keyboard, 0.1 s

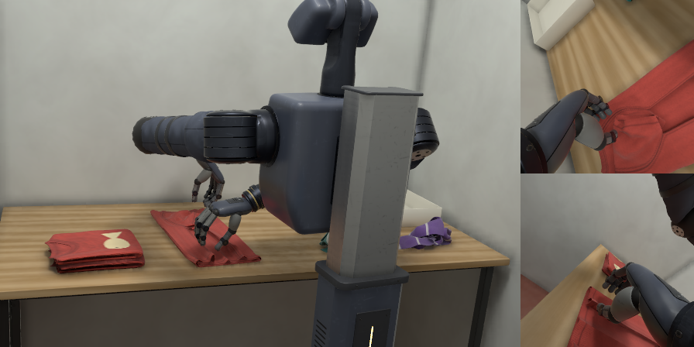R -82 556 1467, -37 92 -16, -84 -40 -36, 30, tips 15 25 124, 21 69 125, 4 69 125, -12 70 121, -28 72 109. L -134 546 1784, -36 92 -16, -84 -40 -37, 30, tips 15 -24 124, 21 -69 126, 4 -69 126, -13 -70 122, -28 -72 109. Base. Camera 610, 2 24 97, 100 -7 0

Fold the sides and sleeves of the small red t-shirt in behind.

R> r3 w1 i1 l3 L> a2 r5 s1 i1 l2
